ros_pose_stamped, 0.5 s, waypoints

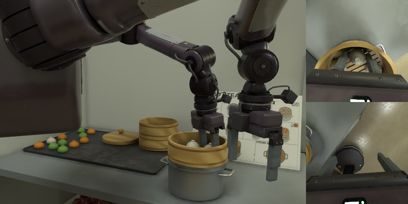R 473 -177 182, 0 0 -100, 0 -100 0, 110. L 548 86 126, 16 1 -99, 4 -100 0, 49. Base. Camera 61 -628 400, 37 92 -15, 93 -38 1
right_pose: {position: {x: 0.4730, y: -0.1774, z: 0.1821}, orientation: {x: -1.000, y: 0.000, z: 0.001, w: 0.001}}
right_gripper: {position: 0.1100}
left_pose: {position: {x: 0.5481, y: 0.0864, z: 0.1258}, orientation: {x: -0.997, y: -0.021, z: -0.080, w: 0.001}}
left_gripper: {position: 0.0494}
base: {forward: 0.0000, left: 0.0000, turn_left: 0.000}

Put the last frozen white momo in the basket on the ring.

right_pose: {position: {x: 0.4727, y: -0.1778, z: 0.1823}, orientation: {x: -1.000, y: 0.000, z: 0.000, w: 0.000}}
left_pose: {position: {x: 0.5430, y: 0.0931, z: 0.1879}, orientation: {x: -0.997, y: -0.021, z: -0.081, w: 0.001}}
